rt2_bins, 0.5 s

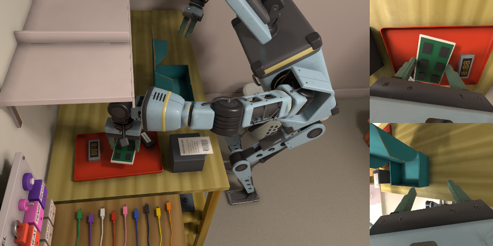R 416 -223 166, 39 45 -81, 19 -89 -41, 80. L 688 315 64, 1 0 -100, 98 -20 1, 74. Base. Camera 647 980 936, -16 -65 -74, -99 14 9

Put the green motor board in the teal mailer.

0 128 128 128 128 128 128 70 126 128 128 128 128 128 107 128 128 128
